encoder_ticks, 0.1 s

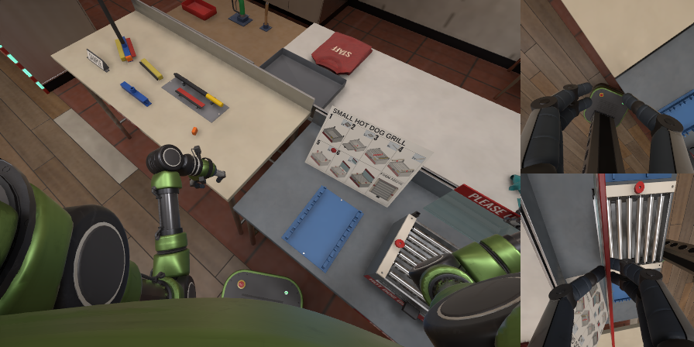R joints 55 25 100 13 -94 159, 402 -651 377, -11 6 -99, -86 50 12, 0, tips 0 -9 145, 12 7 146, -12 6 147. L joints 18 -10 119 43 -97 99, 432 248 253, 14 0 -99, 34 -94 5, 42, tips 0 30 146, 12 -30 147, -12 -29 146. Torso joints 829. Base. Camera 96 8 1016, 46 8 -88, 17 -99 0
2676,2330,3181,2201,980,3862,0,0,-9,145,12,7,146,-12,6,147,2253,1935,3399,2537,948,3175,42,0,30,146,12,-30,147,-12,-29,146,829,0,0,2048

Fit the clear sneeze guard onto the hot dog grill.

2678,2324,3175,2204,991,3855,0,0,11,135,12,-9,138,-12,-13,137,2253,1935,3400,2537,947,3175,42,0,29,146,12,-29,147,-12,-29,147,829,0,0,2048
